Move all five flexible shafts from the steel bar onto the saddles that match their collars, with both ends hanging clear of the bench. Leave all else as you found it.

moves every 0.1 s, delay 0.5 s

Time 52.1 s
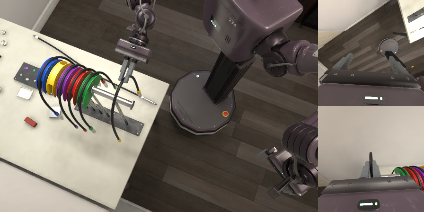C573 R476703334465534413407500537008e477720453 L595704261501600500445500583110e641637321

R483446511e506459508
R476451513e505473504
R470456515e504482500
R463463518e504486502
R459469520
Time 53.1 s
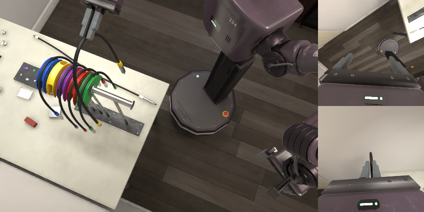C573 R457649343465535413407500537008e477676454 L595704261501600500445500583110e641637321

R460495520
R464503518
R468511516
R474524513
R480536510
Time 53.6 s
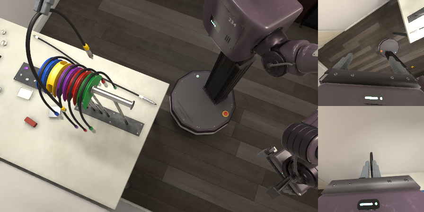C573 R431639353466535413407500537008e479670456 L595704261501600500445500583110e642637321

R488544507
R494549505
R499552504
R501553503
R502553501501500499500e502527518
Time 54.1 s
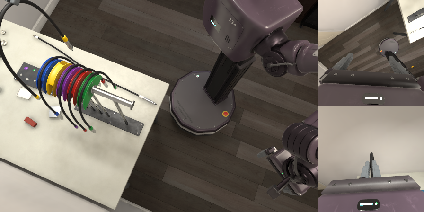C573 R411644362465535413407500537008e479669456 L595704261501600500445500583110e642637321

R502553500503500499500
R502553500503500499500
R501553500503500498500
R501553501504499498500
R501553501504499499500
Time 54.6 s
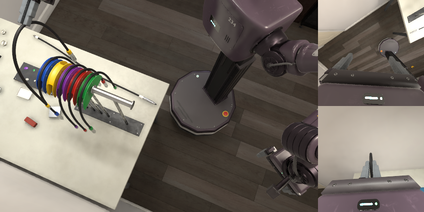C573 R407672364465534413407500537008e476689467 L594704261501600500445500583110e642637321

R502551501504500499500
R502548501504501498500e502512501
R501544500503500498500e500509498
R500539499503500499500e499507496
R500532498504500499500e498507492
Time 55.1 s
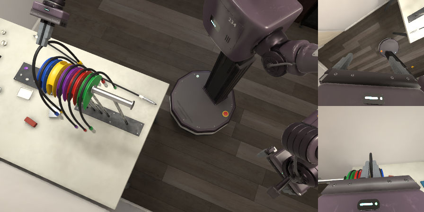C573 R407702363466541415407500537008e478700474 L595704261501600500445500583110e642637321

R500525498504500499500
R500515498
R500508499501500500512
hold
hold
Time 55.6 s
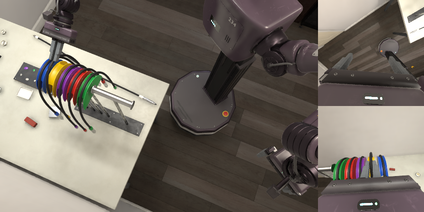C573 R406729363468549419407500537008e479707475 L595704261501600500445500583110e642637321

hold
hold
hold
hold
hold
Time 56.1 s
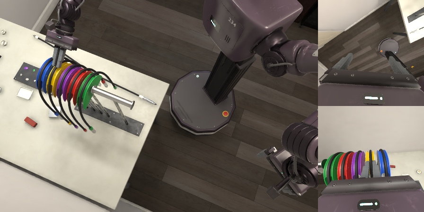C573 R406737362468552421407500537008e479709472 L595704261501600500445500583110e642637321

hold
hold
R502500501
hold
R502499501
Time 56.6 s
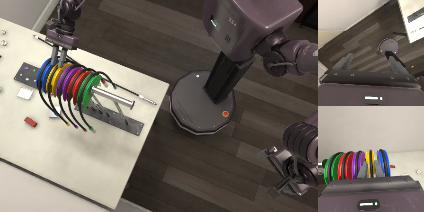C573 R406737362468552421407500537020e479709472 L595704261501600500445500583110e642637321

hold
hold
hold
hold
hold
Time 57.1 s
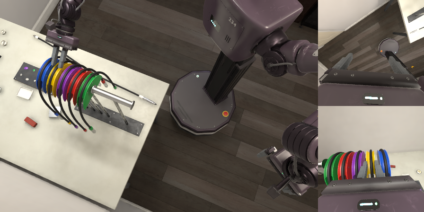C573 R406737362468552421407500537020e479709472 L595704261501600500445500583110e642637321

hold
R503494503
R505488507500500500540
R509481516
R515478525
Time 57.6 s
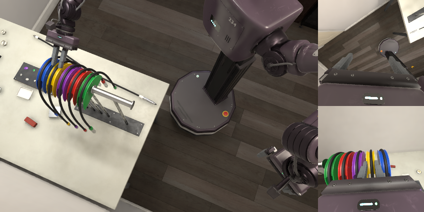C573 R406737362468552421407500537020e479709473 L595704261501600500445500583110e642637321

R520482531
R523488533
R521493529
R517495523
R512497516
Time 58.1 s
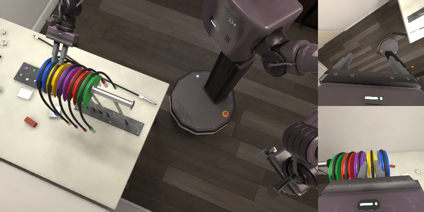C573 R408733365468552421407500537020e480707476 L594704261501600500445500583110e642637321

R507497509
R504499504
hold
R502499501
hold
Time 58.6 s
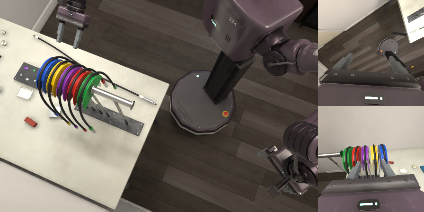C573 R418726381468552421407500537060e488704492 L595704262501600500445500583110e641637321

hold
hold
hold
hold
hold
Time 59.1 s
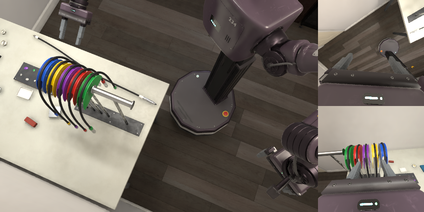C573 R420726383468552421407500537060e490703495 L594704261501600500445500583110e641637321

hold
hold
hold
hold
hold
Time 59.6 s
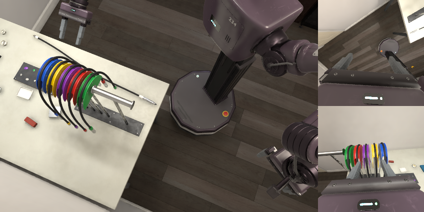C573 R420726383468552421407500537060e490703495 L595704261501600500445500583110e641637321

hold
hold
hold
hold
hold
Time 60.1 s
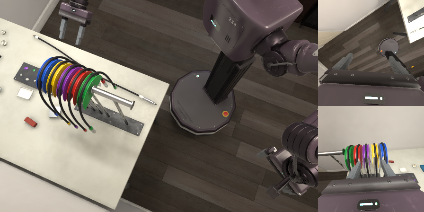C573 R420726383468552421407500537060e490703495 L595704261501600500445500583110e641637321

done
